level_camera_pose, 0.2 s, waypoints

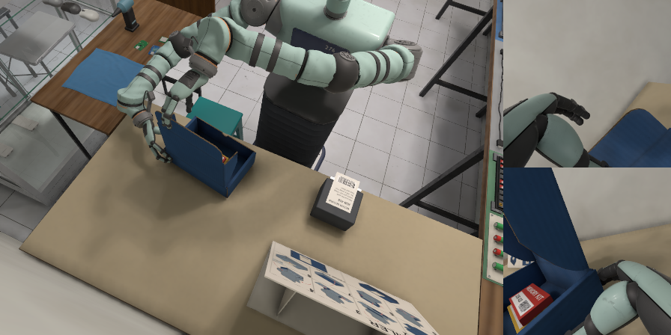R -174 861 521, 90 40 -17, -18 0 -98, 81, tips 12 -11 103, 17 89 104, 3 89 105. L -122 600 448, -18 94 -29, 50 34 79, 69, tips 12 2 105, 18 -79 105, 3 -80 105. Base. Camera 905, 8 88 47, 100 -9 0
R457715380590540483482500402081t500500500i500500500m500500500 L469650362482594471550534579069t500500500i500500500m500500500 B500500500

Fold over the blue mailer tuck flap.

R457715380589541483481500402080 L469657361480593469550536578057t500494500i500505500m500508500
